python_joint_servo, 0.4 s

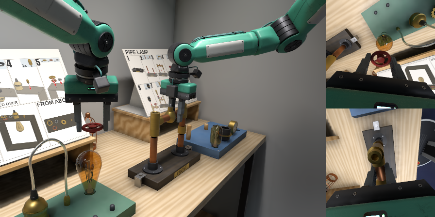R joints 45 15 -85 86 46 -79 -39, 473 12 174, 1 1 -100, -93 -37 -1, 21. L joints 26 65 -72 119 37 -60 47, 392 314 216, 20 -5 -98, 27 96 0, 50. Torso joints 939. Base. Camera -176 481 427, 81 -52 -27, -53 -85 5
right.servo_j([0.782, 0.259, -1.488, 1.497, 0.804, -1.384, -0.678])
right.gripper.move(0.021)
left.servo_j([0.459, 1.132, -1.262, 2.073, 0.638, -1.041, 0.821])
left.gripper.move(0.050)
torso.move(0.939)
base.move(0.000, 0.000, 0.000)

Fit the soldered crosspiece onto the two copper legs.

right.servo_j([0.772, 0.260, -1.491, 1.488, 0.790, -1.362, -0.679])
right.gripper.move(0.000)
left.gripper.move(0.040)
